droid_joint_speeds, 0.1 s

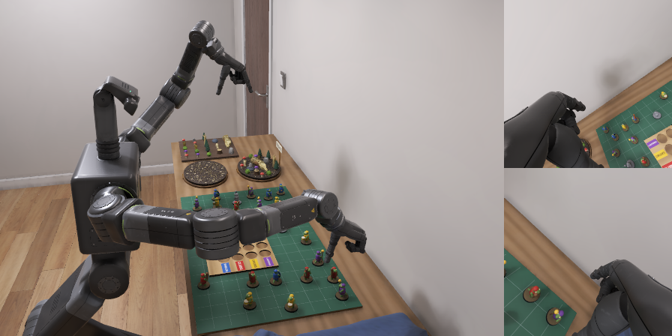R joints 108 45 -110 73 89 -49 22, 651 -297 159, 0 0 -100, 99 15 0, 72, tips 15 -12 123, 16 105 124, 6 44 74, -10 40 67, -22 39 60. L joints 128 42 -63 84 85 -115 41, 440 246 517, 0 0 -100, -100 0 0, 72, tips 15 12 123, 16 -105 124, 6 -44 75, -10 -40 66, -22 -39 60. Torso joints 267. Base. Camera 185 -1206 875, 19 89 -41, 98 -22 -1

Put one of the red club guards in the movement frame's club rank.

[-0.02, -0.01, 0.00, 0.00, -0.02, 0.02, 0.01, 0.39, 0.000, 0.039, 0.001, 0.004, -0.042, 0.001, 0.000, 0.000, 0.000, 0.000, 0.000, 0.000, 0.000, 0.000, 0.000, -0.05, 0.15, -0.09, 0.25, 0.07, 0.10, 0.15, 0.39, 0.000, -0.039, 0.001, 0.000, 0.042, 0.001, 0.000, 0.000, 0.000, 0.000, 0.000, 0.000, 0.000, 0.000, 0.000, -0.005, 0.000, 0.000, 0.00]
